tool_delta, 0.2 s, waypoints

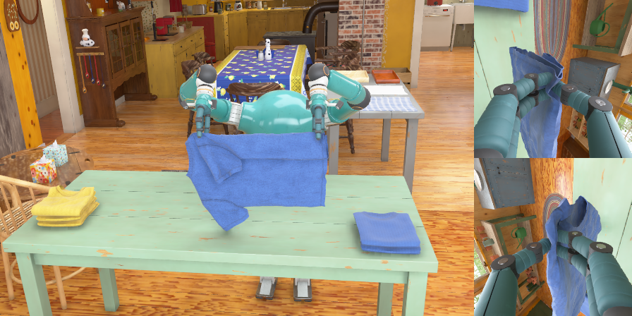R -149 524 1622, -11 77 -63, 12 64 76, 2, tips 0 -10 144, 12 9 145, -12 8 145. L 246 527 1560, -9 78 -62, -13 -63 -77, 0, tips 0 6 143, 12 -7 144, -12 -7 144. Base. Camera 1661, -2 35 94, 100 4 0

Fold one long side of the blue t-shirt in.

R500531503495500500498t500518491i500486493m500486494 L500469503505500500500t500484491i500513494m500512494 B500500500
